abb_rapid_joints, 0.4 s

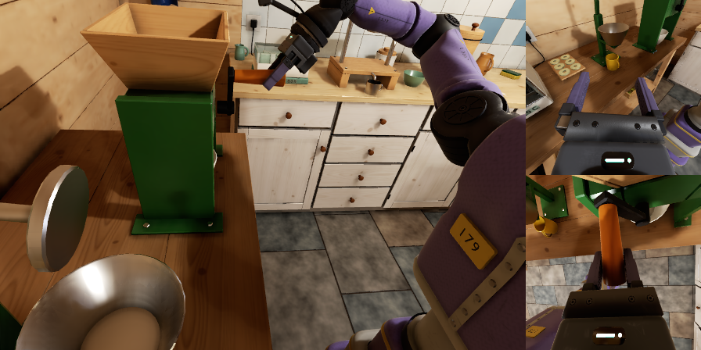R joints 47 113 -27 111 -67 61 12, 325 -351 322, 63 12 -77, 0 -99 -15, 29. L joints -30 32 72 116 132 -82 113, 218 321 262, 73 -68 -7, -68 -71 -17, 68. Torso joints 402. Camera 414 182 521, -14 -77 -62, -99 11 9
T_ROB_R: MoveAbsJ [47.4,113.3,-27.4,111.3,-66.5,60.9,12.4], vmax, fine, tool0;
T_ROB_R: g_MoveTo 29.3;
T_ROB_L: MoveAbsJ [-30.5,32.4,71.8,116.3,132.4,-81.7,113.3], vmax, fine, tool0;
T_ROB_L: g_MoveTo 68.0;
Set_torso [401.6];

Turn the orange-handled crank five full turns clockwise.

T_ROB_R: MoveAbsJ [45.8,106.1,-26.4,82.6,-63.2,71.7,-12.2], vmax, fine, tool0;
T_ROB_R: g_MoveTo 0.0;
T_ROB_L: MoveAbsJ [-30.6,32.4,72.0,117.2,132.3,-81.2,113.9], vmax, fine, tool0;
Set_torso [400.5];
